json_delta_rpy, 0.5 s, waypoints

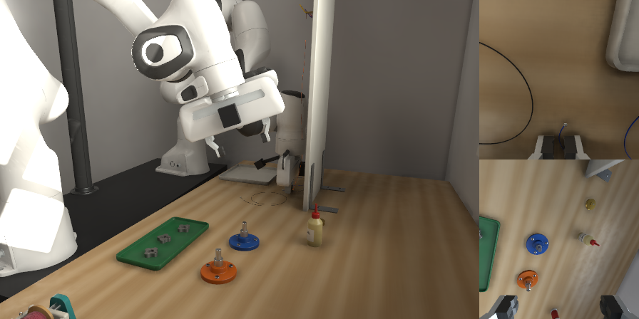R 478 -225 991, 31 10 -94, 91 25 33, 80. L 512 116 794, 0 0 -100, 0 100 0, 9. Camera 688 -840 1118, -32 92 -24, 94 33 0

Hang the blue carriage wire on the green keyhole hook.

{"left": {"position": {"x": 0.1, "y": 0.3, "z": -2.3}, "rotation": {"roll": 0.0, "pitch": 0.0, "yaw": -0.1}, "grip": 0.00}}
